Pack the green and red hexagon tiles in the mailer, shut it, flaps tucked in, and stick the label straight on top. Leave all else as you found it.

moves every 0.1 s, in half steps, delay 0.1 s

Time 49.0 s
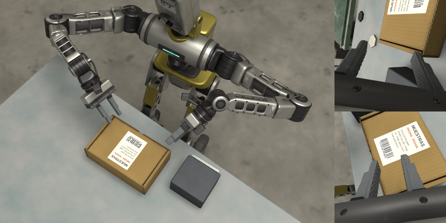C562 R460804404551568447430497428034e401790494 L509807385429554455532582547070e619792412

hold
hold
hold
hold
hold
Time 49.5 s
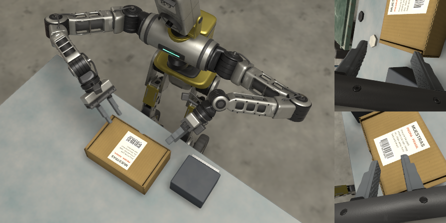C562 R460804404551568447430497428034e401790494 L509807385429554455532582547070e619792412

hold
hold
hold
hold
hold
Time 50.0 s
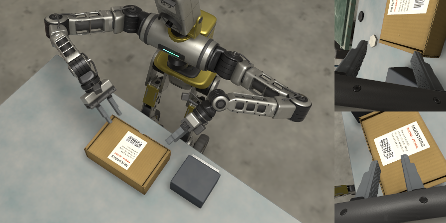C562 R460804404551568447430497428034e401790494 L509807385429554455532582547070e619792412

done
